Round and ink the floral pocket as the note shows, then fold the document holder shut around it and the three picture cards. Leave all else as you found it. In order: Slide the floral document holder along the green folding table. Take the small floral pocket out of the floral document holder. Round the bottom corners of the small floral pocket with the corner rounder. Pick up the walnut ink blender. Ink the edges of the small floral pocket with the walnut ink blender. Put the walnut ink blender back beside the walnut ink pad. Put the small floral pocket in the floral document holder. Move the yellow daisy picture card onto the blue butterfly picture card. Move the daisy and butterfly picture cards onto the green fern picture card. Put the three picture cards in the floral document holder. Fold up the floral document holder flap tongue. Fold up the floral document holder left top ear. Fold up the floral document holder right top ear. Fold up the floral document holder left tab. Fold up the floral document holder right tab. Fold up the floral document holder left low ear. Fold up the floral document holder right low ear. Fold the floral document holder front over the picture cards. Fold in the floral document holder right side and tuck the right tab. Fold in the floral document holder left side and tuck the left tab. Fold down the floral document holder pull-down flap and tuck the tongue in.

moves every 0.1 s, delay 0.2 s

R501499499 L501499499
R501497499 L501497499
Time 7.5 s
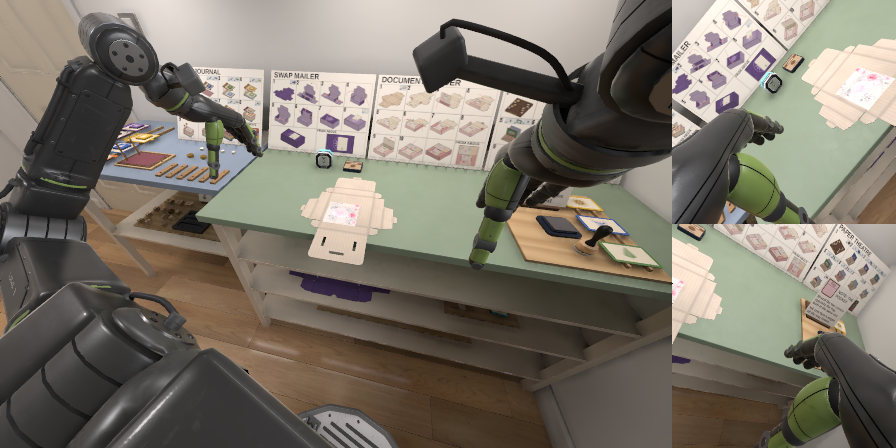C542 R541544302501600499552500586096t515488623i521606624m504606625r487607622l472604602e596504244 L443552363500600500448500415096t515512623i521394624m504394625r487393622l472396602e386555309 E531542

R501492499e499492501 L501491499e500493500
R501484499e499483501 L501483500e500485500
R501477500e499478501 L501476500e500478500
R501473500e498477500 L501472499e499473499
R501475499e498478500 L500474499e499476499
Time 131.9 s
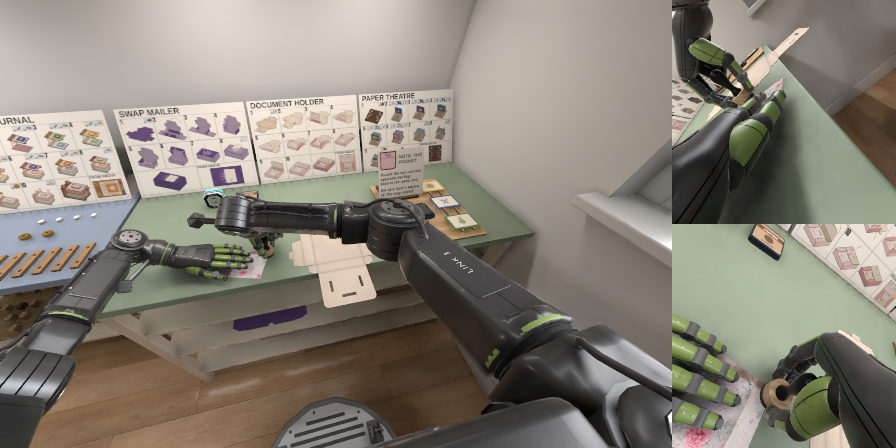C544 R447619352504600492504508600026t515525624i524566625m507566625r490543556l478541551e521566320 L412636341532595506406532488033t556397575i527353591m504344599r482355596l460377585e387590267 E488544

Li499504505r501503504
R501499499 Lm499506506r502504505
R500500497 Li500502503
R500500493 Li500503504m499506507r502505505
R499500487 Lr502505505
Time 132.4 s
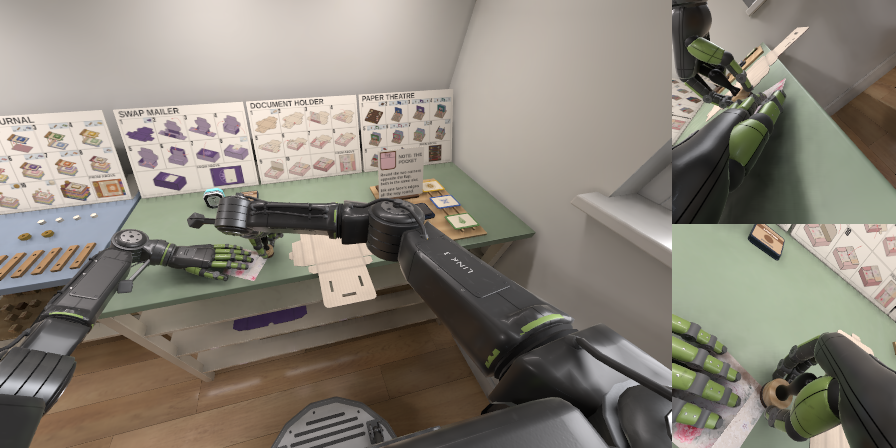C544 R447620352504600492504508600026t515525624i524566625m507566625r490543556l478541551e521566320 L412636341532595506406532488032t556397575i527355594m505345598r481354596l460377585e387590267 E488544

R499500483 Li499503504m499506508r502505505
R499501481 Li499503504m499507509r502504505
R499501481 Lm499508510r502504505
R499500483 Li499504504m499506508r502504505
R499500486
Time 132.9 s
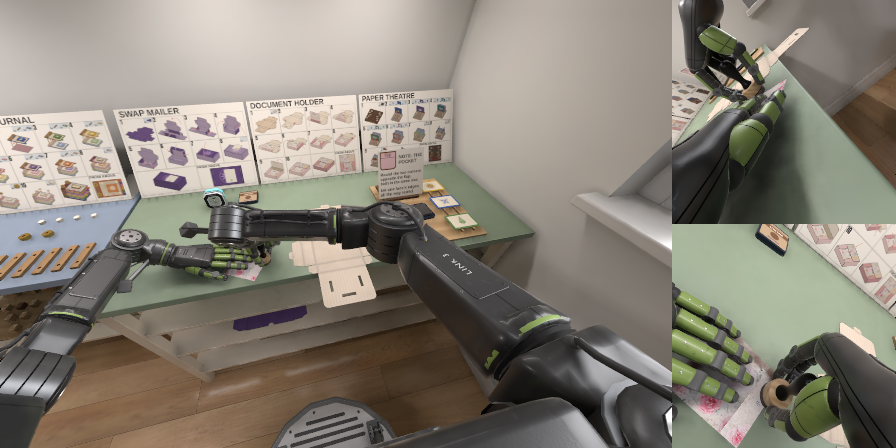C544 R446620344503600492504508600026t515525624i524566625m507566625r490543556l478541551e521568319 L412636341532595506406533488031t556397575i527356596m505346600r482355597l460377585e387590267 E488544

R499501486e497499499 Lm499507508
R499501487 Li500503503
R499501489
R499501490 Li500503503
R500501490
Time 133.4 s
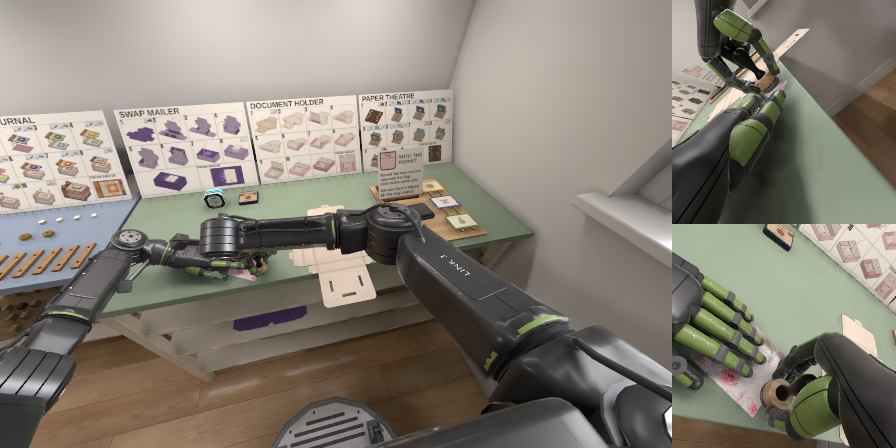C544 R445620337503600492504508600026t515525624i524566625m507566625r490543556l478541551e520568319 L412636341532594506406533488030t556397575i527357597m505346601r482355598l460377585e387590267 E488544

R500501491 Lm499508508
R500501492
R500501492 Lr502503503
R500501492 Li500502503
R500501492
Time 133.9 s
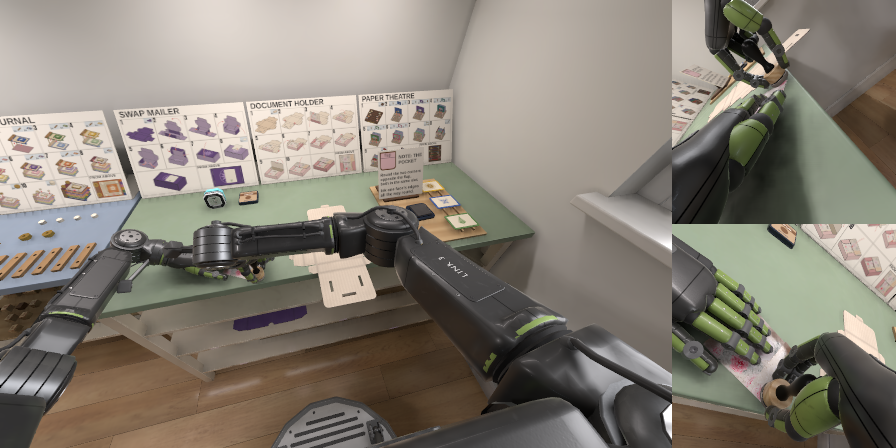C544 R444620333503600492504508600026t515525624i524566625m506566625r490543556l478541551e519569318 L412636341532594506406533489030t556397575i527357597m505346601r483356598l460377585e387590267 E488544

hold
Lm499508509
hold
hold
R507487502e506489505 Lm499509509r501502502
R517474507500499500500e517474512
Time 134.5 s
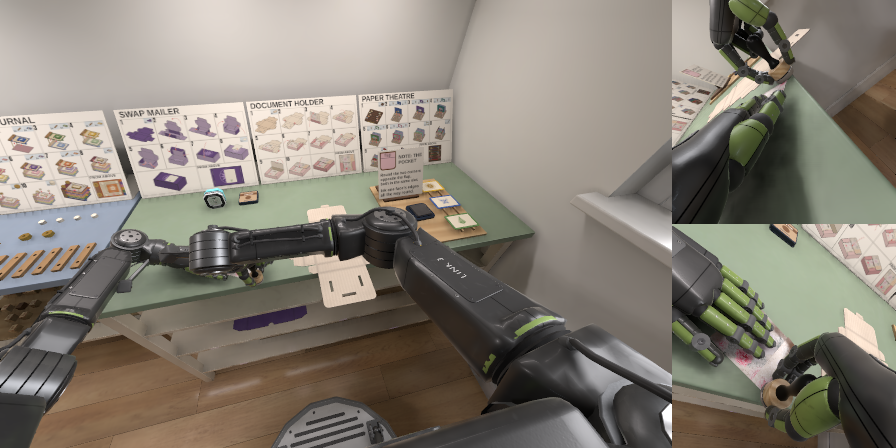C544 R444620331503600492504508600026t515525624i524566625m506566625r490543556l478541551e519569318 L412636341533594506406533489030t556397575i527357597m505346601r483356598l460377585e387590267 E488544

R534472519501498501500e536474517
R549479529502496501500e552486516 L501505498498499504500
R557484534502495501500e561492512 L501505493498494504500r500502502
R559485535502496501500e563491507 L502506488499487504500m498509509
R558486535502496501500e562489502 L503506484499482504500r500501502
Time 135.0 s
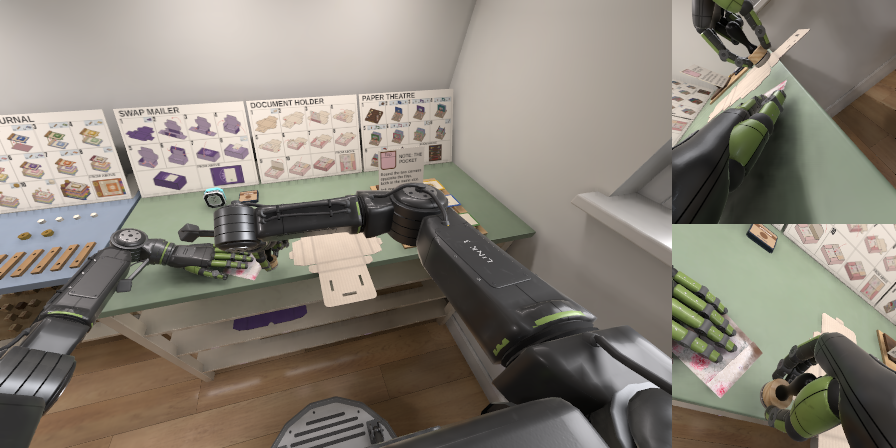C544 R460609340503600494499506600026t515525624i524566625m507566625r490543556l478541551e540560325 L413636341533594506407533487030t556397575i527357597m505346601r483356598l460377585e386590265 E488544

R557486534502495501500e561495496 L504505482498480504500m498510510
R558488534502496501500e561501490 L506505482498478504500i500503503
R560491534502497501500e557499486 L508505482498477504500r500502502
R560494532502497501500e552498483 L511506481497475503500
R558495530e547497481 L512506481497475503500
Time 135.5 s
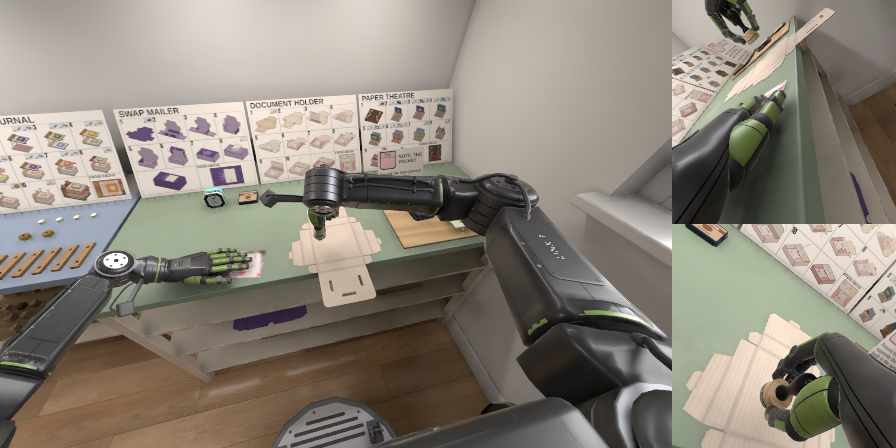C544 R491603359501600498492502600026t515525624i524566625m507566625r490543556l478541551e572557322 L415636334528595516416532456031t556397575i526356597m505346601r483355598l460377585e376593242 E488544

R555498527501499500500 L513506483497476502500m498511511
R552500524501499500500 L514506485497477502500r499502501
R547502521 L515505486497478502500
R544503520 L516505488497480501500m498511511r499501501
R543504518 L516505490497481501500i501502502e516528485
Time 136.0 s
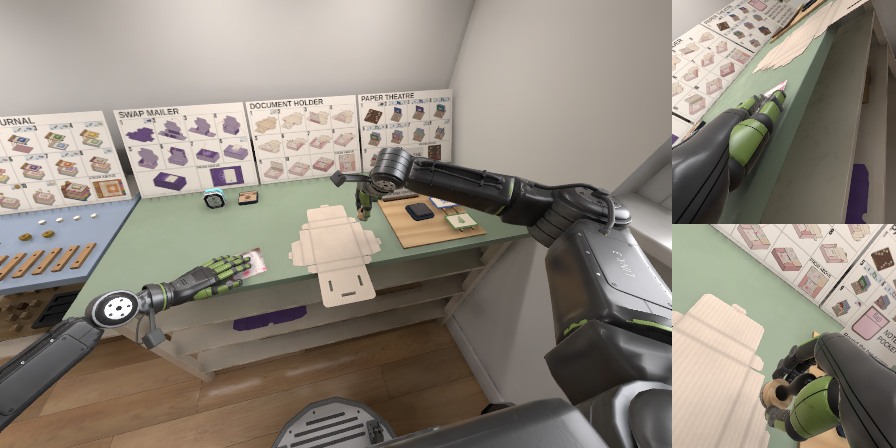C544 R520602374500600500488500599026t515525624i524566625m507566625r490543556l478541551e593557312 L421636327518595526443532424030t556397575i526357597m504346601r483356598l460377585e370587227 E488544

R548504520 L517505491497478502500i502502502
R554504523e519497484 L519505492497474502500m501511511r501500500
R558505524e516497486 L520505494496472501500i502501501r501499500
R559505524e512499489 L520505496496472501500m501511511r500499499
R550510521 L519505499496474501500
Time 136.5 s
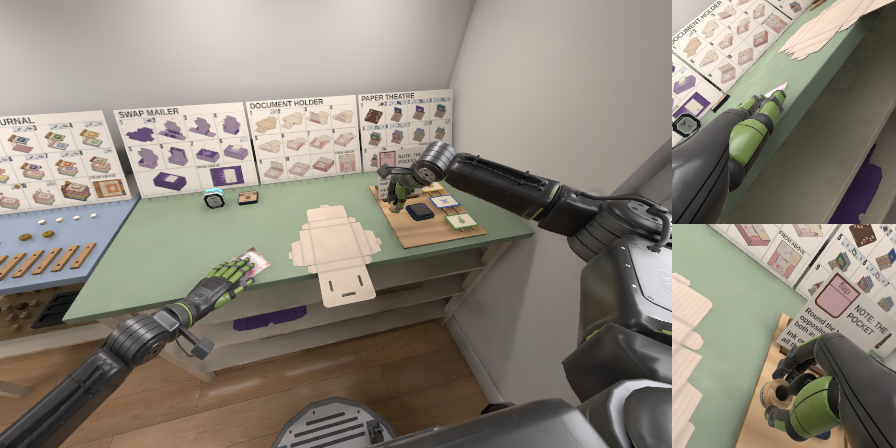C544 R547605386500600500488500599026t515525624i524566625m507566625r490543556l478541551e602556304 L430636323507595532477532408030t556397575i527358598m503347602r482356598l460377585e386608220 E488544

R539515517 L518505501496475501500i500500501m500511511
R522520510 L517505502496477500500r500501500
R508519504 L516505503496478500500i499500500
R499512500 L514505504496480500500i499499498m499510510
L513505504496482499500r499500499e534509520
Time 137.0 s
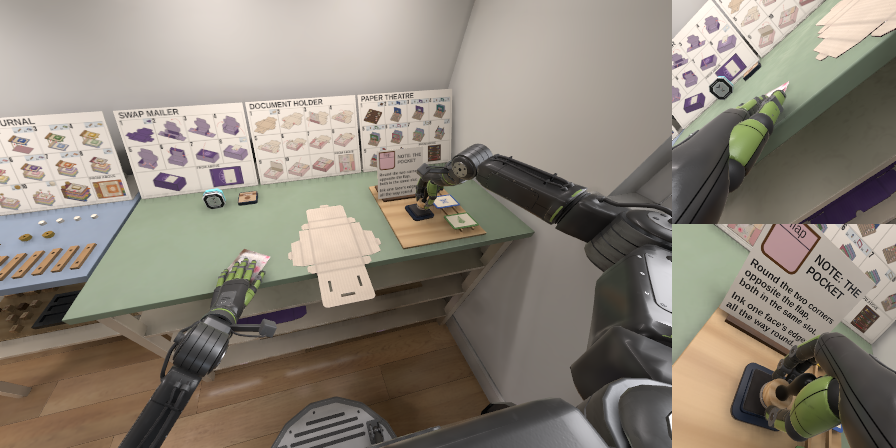C544 R567613394500600499488500599026t515525624i524566625m507566625r490543556l478541551e603559302 L439636324493595532519532407029t556397575i528357598m505347603r483356599l460377585e415626223 E488544

L508505502496488499500i499499499r499500498e517504517
Lm498509509r499500497
R499502499 L500495499
R499501499 L499483499m498509509r499497492
R496489498500500500500 L499476500r500498497e510501514
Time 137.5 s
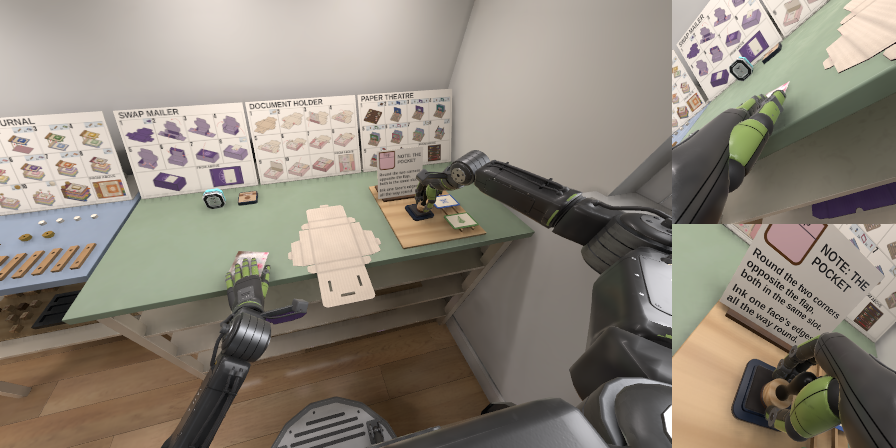C544 R567614394500600500488500599026t515525624i524566625m507566625r490543556l478541551e604560302 L444636326486595529538532413030t556397575i526356597m505347603r482357599l460377585e424628230 E488544

R492474496 L499475501499501499500m500498498r500500502e510501513
R474471488 L491483504500513499500m501493493r501501503e483496506
R453480479 L480492508500529500500m501492492r501502504e447486497
R440488474 L474497510500537500500m501494494r500500501
R438491474e487496513 L474497511500539499500
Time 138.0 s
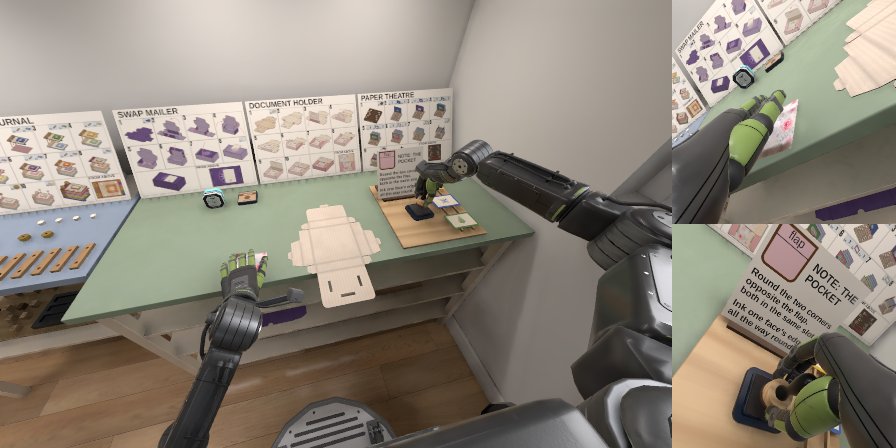C544 R559606391500600500488500599026t515525624i524566625m507566625r490543556l478542551e603557302 L441626327491596528526529408028t556397575i526357597m504351606r482356597l460377585e416626233 E488544

R442494475 L476497511500537499500
R447495476 L478496511501535499500
R449495477 L478496511501533499500e461461506
R448496476 L476497511500533499500e478472514
R447497476 L476497512500534499500e488480524
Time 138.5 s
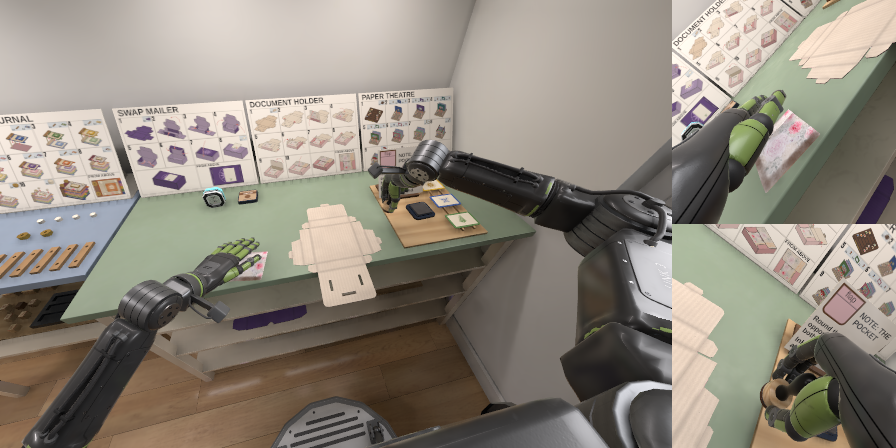C544 R529602378500600501488499599026t515525624i524566625m507566625r490543556l478542551e595555310 L431624333509596527462528412030t556397575i526357597m504346602r482355598l460377585e385606234 E488544

R444499475 L476499513500536499500e495485536
R439500474499499500500 L475497515500539499500e503484549
R441502474 L477496514500539499500
R447504477 L481496512501535499500
R452506478 L484498510500530500500
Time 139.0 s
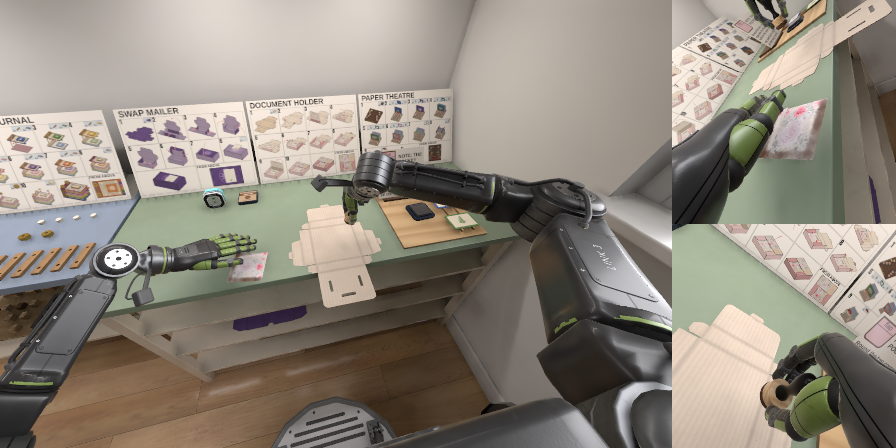C544 R499602365500600500488500599026t515525624i524566625m507566625r490543556l478541551e575557321 L418624340525596514415528455030t556397575i526357597m505346602r482355598l460377585e384597255 E488544

R448508476 L490498506500520500500e509476536
R442511474 L496498501e503488514
R438513473
R439512473e438508497
R462507482e459504496
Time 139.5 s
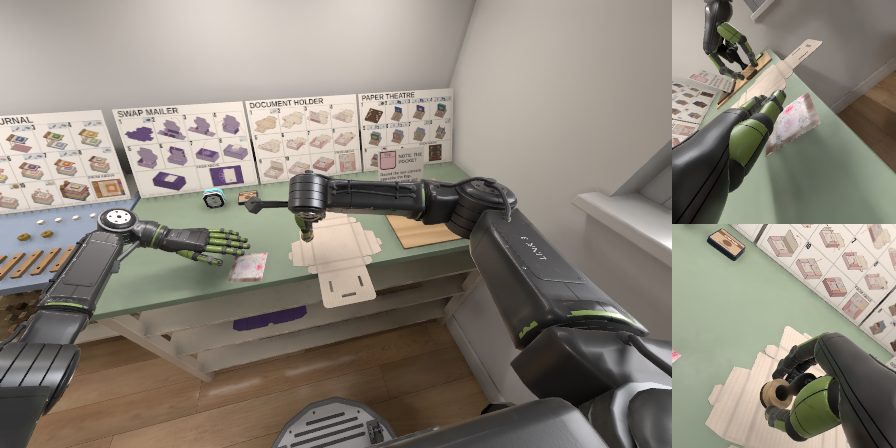C544 R469607352500600500488500599026t515525624i524566625m507566625r490543556l478541551e547561325 L412623343530595505405530489030t556397575i526357597m505346602r482355598l460377585e388589269 E488544

R487502493e486501498
Re499499500 L503498500
hold
hold
hold
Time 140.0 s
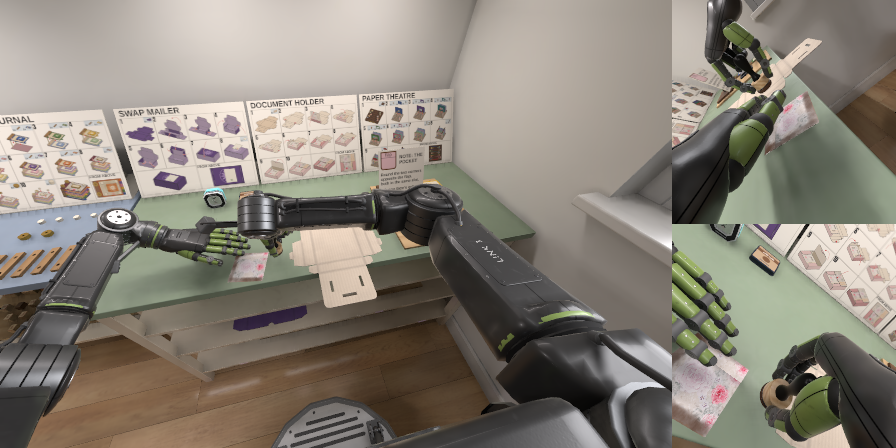C544 R456610347500600500488500599026t515525624i524566625m507566625r490543556l478541551e537562324 L413623343529596504405530488030t556397575i526357597m505346602r482355598l460377585e388589269 E488544

hold
R500498499
hold
hold
hold
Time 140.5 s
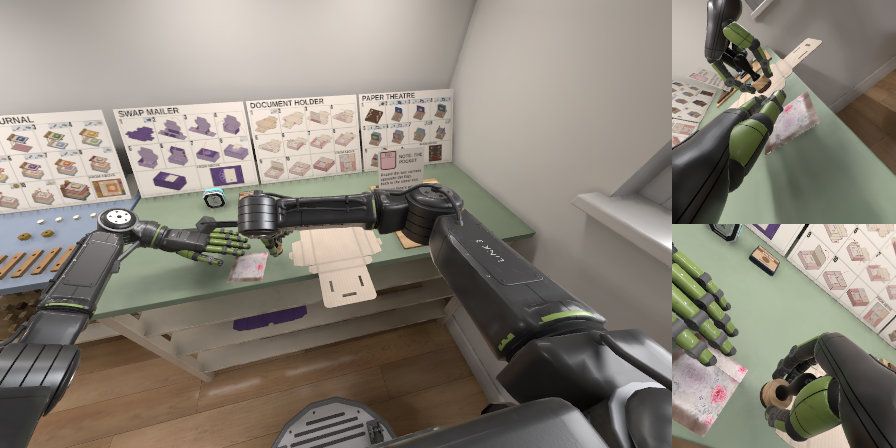C544 R456610347500600500487500599026t515525624i524566625m507566625r490543556l478541551e537561324 L413623343529595504405530488030t556397575i526357597m505346602r482355598l460377585e388589269 E488544

R495504504499504499500 L503509493
R488509509497507498500 L506519488
R484512510496508497500 L505523488
R484511511497508497500 L504521491
R488511509498507498500 L503520495
